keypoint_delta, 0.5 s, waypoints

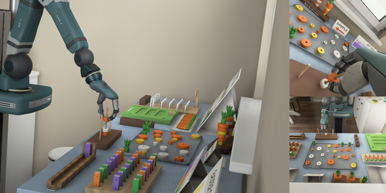R -104 417 1781, 0 100 0, 87 0 -49, 20, tips 14 29 124, 24 64 125, 6 65 125. Base. Camera 515, 2 18 98, 100 -10 0

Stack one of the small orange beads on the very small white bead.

R500526500512501493487501507t501512497i499494498m500495498 B500500500
